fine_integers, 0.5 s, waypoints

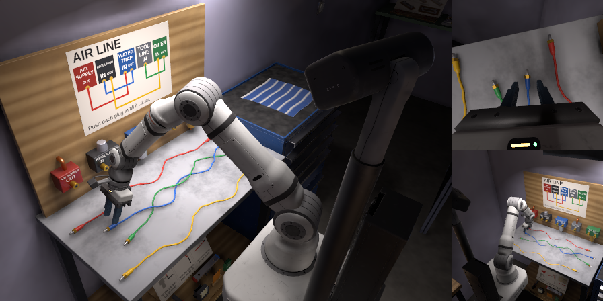R 607 213 55, 5 34 -94, 99 -14 0, 38. Base. Camera -149 662 975, 45 -65 -61, -80 -60 5
60719,21288,5525,-21747,-18956,-3891,3838,0,0,0

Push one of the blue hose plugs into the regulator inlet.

60710,21427,1539,-21868,-18834,-3909,3838,-1,1,0
